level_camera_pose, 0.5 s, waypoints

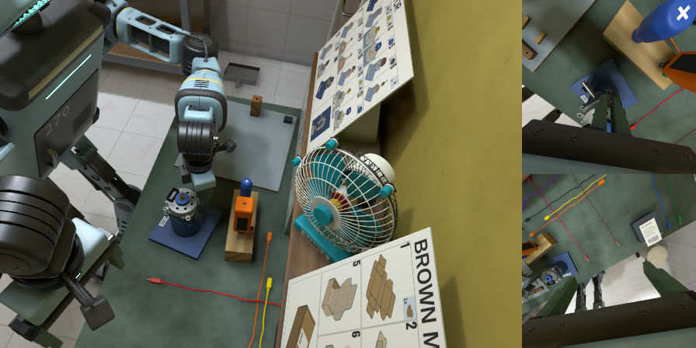R -191 519 154, 0 100 -1, -45 0 -89, 110. L -80 787 506, 1 100 0, 38 -1 -93, 8. Base. Camera 943, 7 81 59, 100 -9 0
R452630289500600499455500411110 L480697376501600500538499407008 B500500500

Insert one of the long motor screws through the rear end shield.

R452630288 L480700377501600499538499407006
